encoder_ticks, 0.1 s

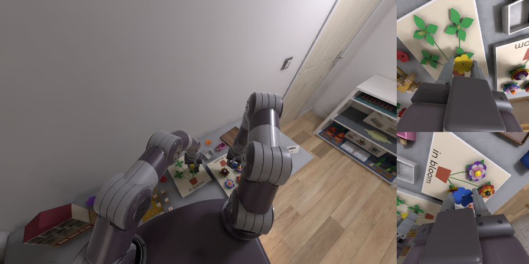R joints 28 27 39 105 0 9 9, 331 -334 111, -1 1 -100, -61 -79 0, 44. L joints -42 50 32 66 0 32 26, 404 -115 77, 0 0 -100, -27 -96 0, 42. Torso joints 820. Base. Head -17 50. Camera 16 -25 872, 62 -19 -77, -30 -96 0
2368,2358,2489,3245,2052,2154,2155,44,1576,2617,2412,2801,2045,2407,2344,42,820,0,0,2048,1852,2615

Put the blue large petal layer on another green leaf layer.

2368,2358,2489,3245,2052,2154,2156,43,1576,2626,2414,2797,2046,2401,2343,41,820,0,0,2048,1853,2615
